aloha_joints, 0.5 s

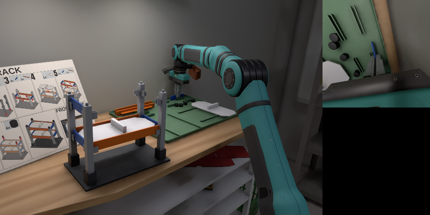R joints 50 33 62 1 83 70, 660 -702 30, 4 -2 -100, 87 -50 5, 3. Camera 220 653 446, 34 -88 -33, -93 -38 4
[0.869, 0.571, 1.076, 0.019, 1.448, 1.218, 0.02]

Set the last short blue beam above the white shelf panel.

[0.841, 0.488, 1.100, 0.013, 1.504, 1.195, 0.00]
